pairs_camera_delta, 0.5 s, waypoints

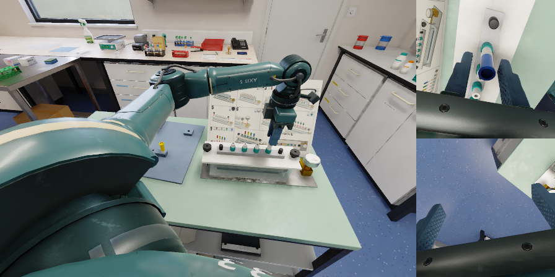R 356 7 99, 0 76 64, -68 -48 56, 110. L 204 -4 546, 0 76 65, -10 64 -76, 34. Base. Head 47 40. Camera 512, 0 -77 -64

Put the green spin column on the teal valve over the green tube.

R: position x=+0 y=+0 z=-1 | L: position x=-28 y=-32 z=-20 rotation rx=+0.0 ry=-0.1 rz=+0.2 | base forward=+0 left=+0 turn_left=+0.0 | head pan=-0.1 tilt=+0.0
